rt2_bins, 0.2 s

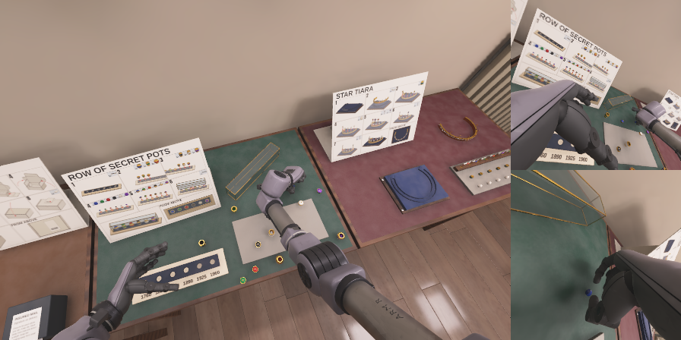R 578 -299 18, -24 -36 -90, 84 -54 0, 12, tips 16 28 109, 23 65 110, 5 44 75, -11 40 67, -27 38 60. L 369 170 237, 9 -90 -43, -95 -20 22, 96, tips 15 12 123, 26 -105 124, 5 -106 125, -16 -106 122, -40 -102 103. Base. Head -17 60. Camera 224 -20 877, 48 -15 -87, -30 -96 0

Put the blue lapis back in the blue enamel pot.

0 127 126 122 128 128 128 223 128 128 128 128 128 128 128 128 128 128 128 128 128 128 128 128 128 128 128 128 128 0 128 128 128 128 128 128 128 128 128 128 128 128 128 128 128 128 128 128 128 128
